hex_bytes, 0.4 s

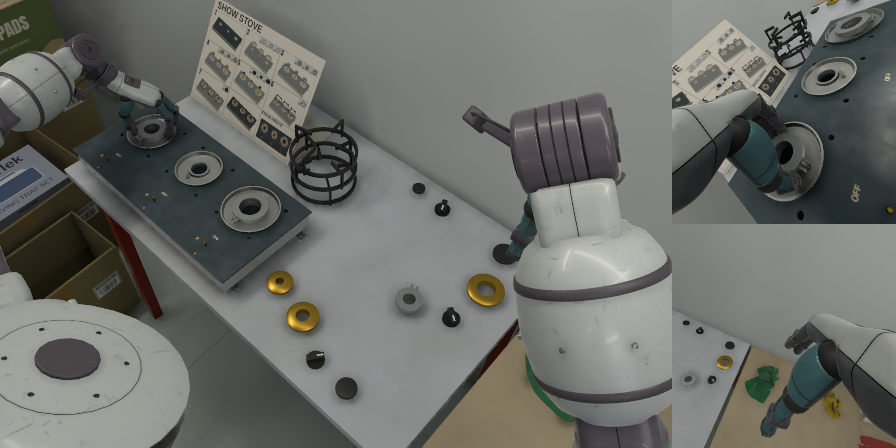R 286 601 486, 0 100 0, 77 0 63, 119, tips 21 -14 152, 30 130 154, 6 130 155. L -475 1089 1189, 2 100 -1, -99 2 -12, 67, tips 22 -13 153, 30 -100 155, 6 -101 155. Base. Camera 1183, 1 78 62, 100 -1 0

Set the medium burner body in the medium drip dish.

8008008008008008000008008008008008008008008008008107F073D80080080067A80B8288018037D18027FE7D4804800800800
